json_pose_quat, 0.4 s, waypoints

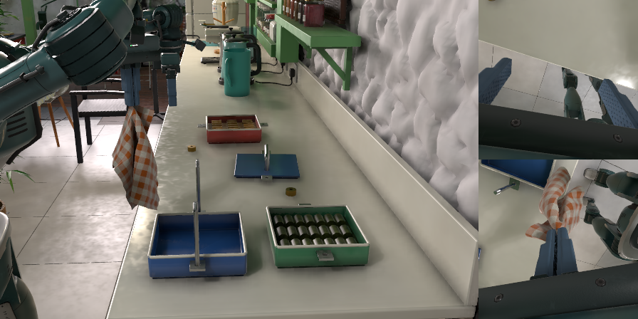R 353 -81 299, 0 0 -100, -92 -40 0, 1. L 467 289 216, 1 1 -100, -7 -100 -1, 110. Base. Camera 329 -1102 534, 21 92 -34, 97 -23 0
{"right": {"position": [0.353, -0.081, 0.299], "rotation": [0.000, -0.837, 0.547, 0.002], "gripper": 0.001}, "left": {"position": [0.467, 0.289, 0.216], "rotation": [0.005, -0.999, 0.037, -0.003], "gripper": 0.110}, "base": [0.000, 0.000, 0.000]}

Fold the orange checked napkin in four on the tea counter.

{"right": {"position": [0.370, -0.001, 0.299], "rotation": [0.004, -0.942, 0.335, 0.004], "gripper": 0.000}, "left": {"position": [0.468, 0.296, 0.216], "rotation": [0.006, -0.999, 0.037, -0.003]}}
